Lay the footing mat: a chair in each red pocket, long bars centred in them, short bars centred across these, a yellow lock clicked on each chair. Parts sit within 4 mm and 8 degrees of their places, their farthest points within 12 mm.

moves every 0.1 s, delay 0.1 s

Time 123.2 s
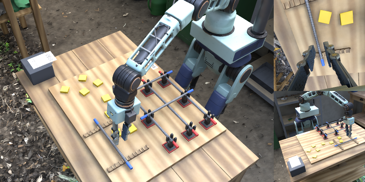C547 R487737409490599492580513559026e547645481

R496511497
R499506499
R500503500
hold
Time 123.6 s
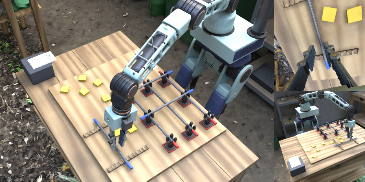C547 R485742407489599492581514558026e545650480

hold
R500510499
R500519499
R500521499
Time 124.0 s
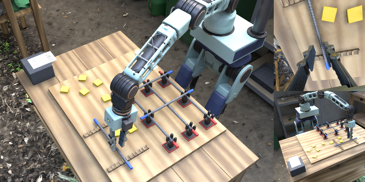C547 R485743407489599491581514558026e545651479

R501516500
R501508500
R500503500
hold
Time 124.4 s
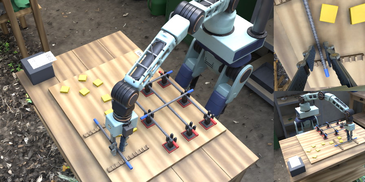C547 R485750407489599492581514558026e545654478

R500500501500500500474
hold
hold
hold
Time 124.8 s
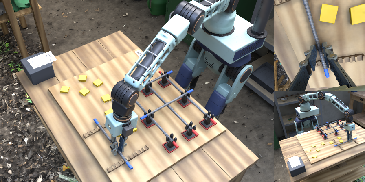C547 R485750407489599492581514558013e545654478

hold
hold
hold
R500498500
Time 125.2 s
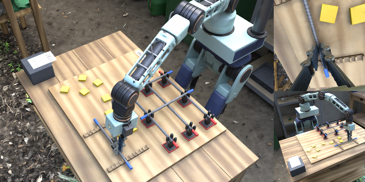C547 R485750407489599492581514558009e545654478

R500495500
R500489500
R505480502500499500500
R513468504501497500500
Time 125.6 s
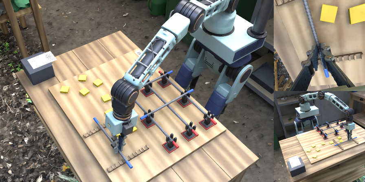C547 R485747407489599491580514558009e545653479

R521466507501493500500
R527474509501487499500
R529485509502483498500
R529490509502482498500
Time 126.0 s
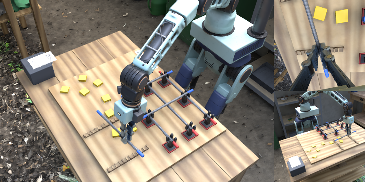C547 R495735410491599490571513569009e550638482

R528494509502482499500
R528496509502482499500
R528497509502482499500
R529498509502481499500e504484511
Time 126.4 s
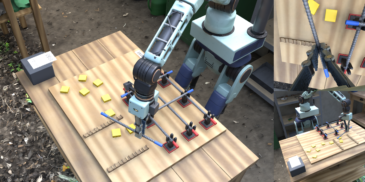C547 R507733414495599491549511586009e555627487

R528498509502482499500
R528498510502482499500
R529498509502481499500
R529498509502481499500
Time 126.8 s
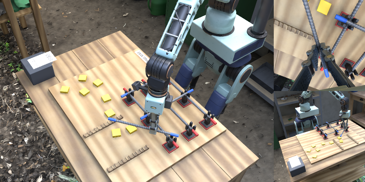C547 R520732419498600492523508597009e557621492

R528498509502482499500
R527497509502482500500
R528497509502482500500
R529498509502482500500
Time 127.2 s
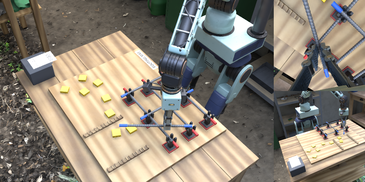C547 R532731423500600494495506600009e560615495

R529498509502482500500
R529498510502481500500
R528498510502482501500
R527499509502482501500
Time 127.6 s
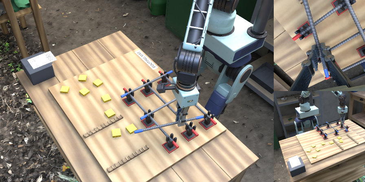C547 R545731427501600497468503595009e564611498

R526499508502484500500
R525500508502486500500
R523501507501489500500
R522502507500492500500
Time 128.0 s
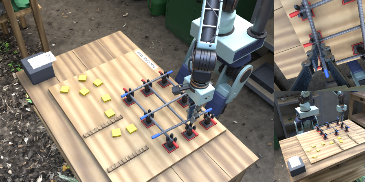C547 R556731431501600500446501584009e568608500

R517504506500496500500
R511504504
R505503501
hold
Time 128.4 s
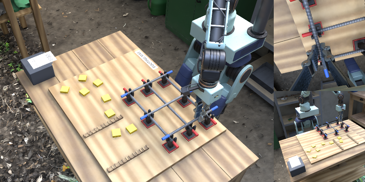C547 R562733433501600500442501582009e571607501

hold
hold
R501505501
R502511502500499501500
R501513501
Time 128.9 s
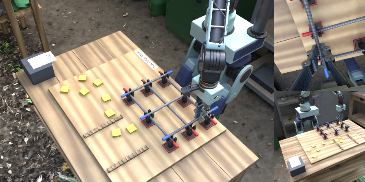C547 R562734433501600500442501582009e570607500

R500512500
R500510500
R500506500
R500503500
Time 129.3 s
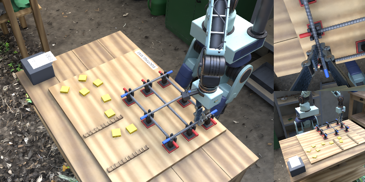C547 R563739433500600500441500581009e570609497

hold
hold
R500502500
R500504500
hold
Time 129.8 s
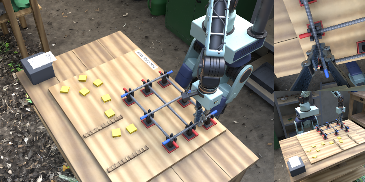C547 R563740433500600500441500581009e570609497

hold
R500502500
R500501500
hold
R500500500
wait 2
R500501500500500500517
hold
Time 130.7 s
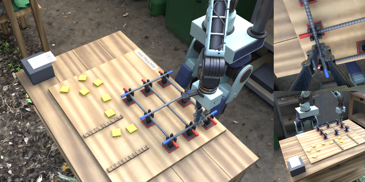C547 R563740433500600500441500581009e570609497

hold
hold
hold
hold
R500496500
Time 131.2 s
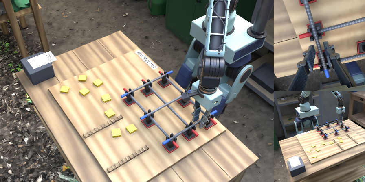C547 R563740433500600500441500581026e570610497

R499490500
R496480500
R490468500
R479466499500502500500
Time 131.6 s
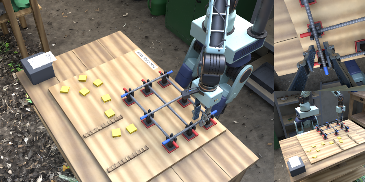C547 R562736433500600500441500581026e570608499

R465473498500505500500
R453487497500507500500
R448499497500508500500
R448507497501509500500
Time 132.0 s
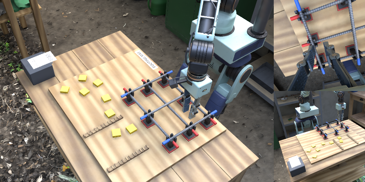C547 R548724432500600499447501585026e567606504

R448510497500509500500
R448511497500509500526
R448511497500509500500
R448511497499509501500e473524493
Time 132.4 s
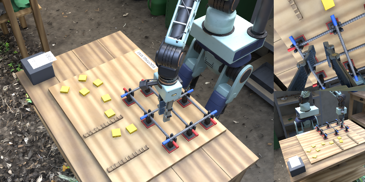C547 R525728431501600500459500591028e557614499

R447511497499510501500
R448511497500510501500
R451512497500509501500
R456514497499507501500
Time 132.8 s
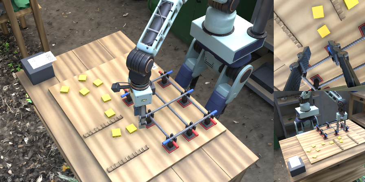C547 R502732429501600500472500596052e545626496

R462514498499506501500
R471514498500504500500
R479514498
R488513499
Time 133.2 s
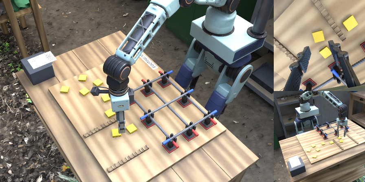C547 R486738428501600500481500598052e537639492

R495510500
R498506499
hold
hold
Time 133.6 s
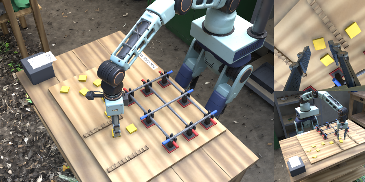C547 R482743427501600500481500598052e535645491

hold
hold
R500510500
R500519501
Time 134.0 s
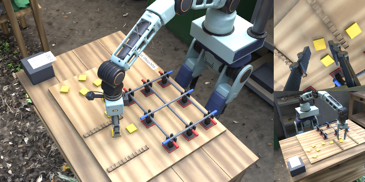C547 R482743427501600500481500598052e535644491

R500520501
R500515500
R500508500
hold
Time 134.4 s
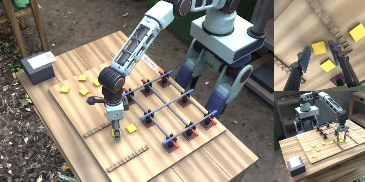C547 R482750427501600500481500598052e534648490

hold
R499500500500500500460
R499500500500500500460
R500500500500500500460
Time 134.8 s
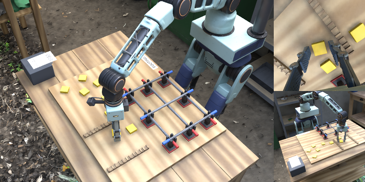C547 R482751427501600500481500598050e534648490

R501500500500500500461
hold
R500500500
hold
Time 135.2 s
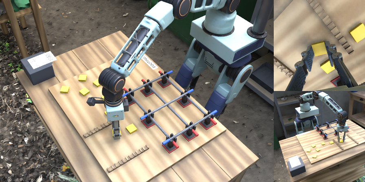C547 R482751427501600500481500598033e534648490

hold
R500498500
R502493499
R506488498500499500500
R518483495500496500500
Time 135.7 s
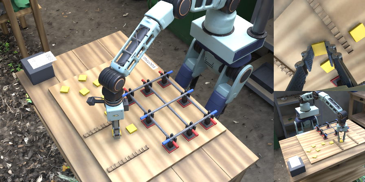C547 R482750427501600500481500598033e534647490

R532480491500493500500
R542477488500490500500
R546479487501488500500
R547480487501487500500
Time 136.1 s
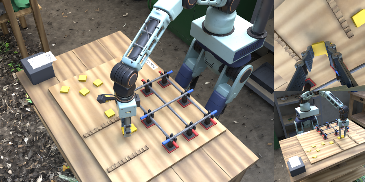C547 R495741424500600499472501596033e541636491

R548481486500487500500
R547482486500488499500
R544483487500488499500
R538486489500490499500
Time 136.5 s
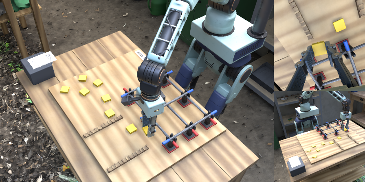C547 R516733418500600499454500589033e551626491

R533489491500492500500
R528493492501494500500
R521496494
R513500496500499499500
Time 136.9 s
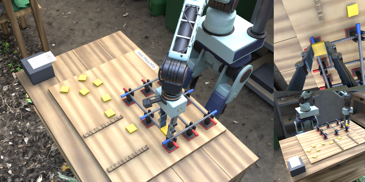C547 R531728415500600500443500582033e558622490

R507503498
hold
hold
R500500500
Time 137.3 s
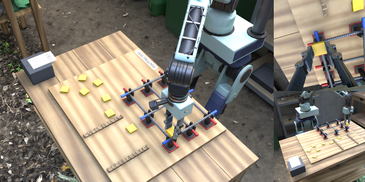C547 R535728413501600500442500581033e559622490

hold
R500501500
R500508499
R500515499
R499516499
R499512500
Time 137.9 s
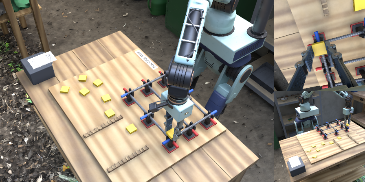C547 R535732413501600500442500581033e559623488

R500510501
R500511501
R500513500
R500517500
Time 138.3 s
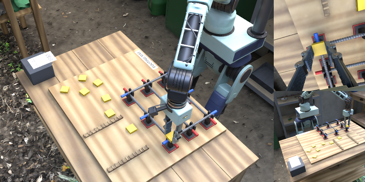C547 R535736413500600500442501581033e558625487

R500518500e495507498
hold
R500512500
R500508500
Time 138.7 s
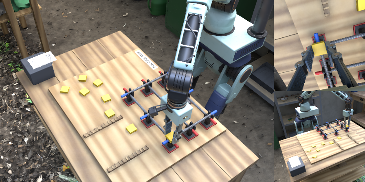C547 R535736413500600500442501581033e557625487

R500507500
hold
hold
R500502500
R500498500
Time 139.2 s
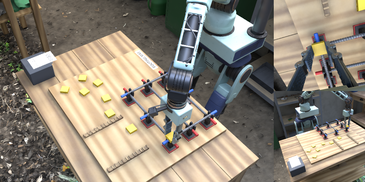C547 R535736413500600500442500581033e557625487

R500497500
hold
R500497500
hold
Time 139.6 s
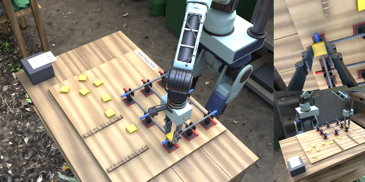C547 R535735413501600500442500581033e557625488

hold
R500501500
R500502500500500500515
R500502500
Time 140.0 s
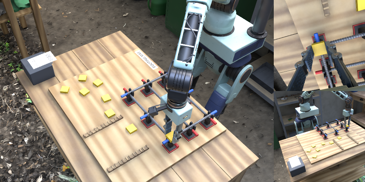C547 R535735413501600500442500581033e557625488

hold
hold
R500499500
R500494501
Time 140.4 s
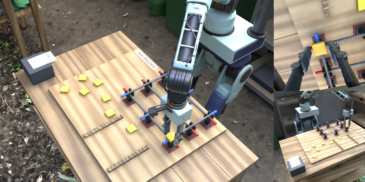C547 R535736413501600500442500581048e557625488

R498488501
R491482505
R482479510
R470486517
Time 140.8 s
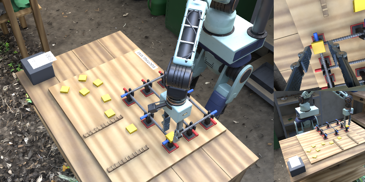C547 R533731414501600500442500581048e557623490

R461496521
R456505523
R457510523500499500504
R461514522
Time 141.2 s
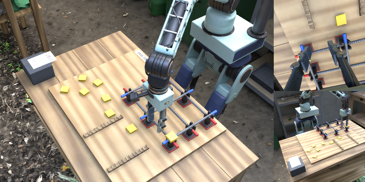C547 R517728422501600500442501581048e551622495

R465516519
R471519516
R478520512
R486519508
